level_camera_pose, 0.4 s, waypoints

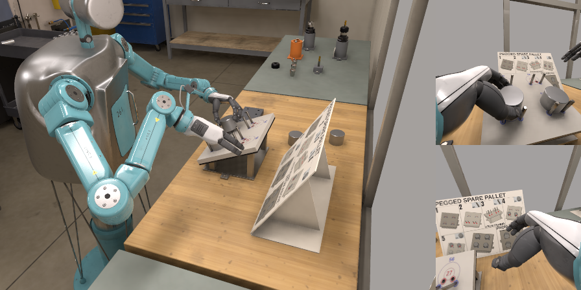R 19 544 872, 55 70 45, 64 -1 -77, 72, tips 15 3 124, 21 91 125, 4 91 125. L 19 638 1182, 11 59 -80, -89 42 18, 50, tips 16 -16 124, 21 -80 125, 4 -81 125. Base. Camera 1620, -1 53 85, 100 3 0
R505636468555570545564499423072t500500500i500500500m500500500 L505659545511559420411542518050t500500500i500500500m500500500 B500500500

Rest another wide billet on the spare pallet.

L505661545511559420411542518035t502481496i499512498m500507499
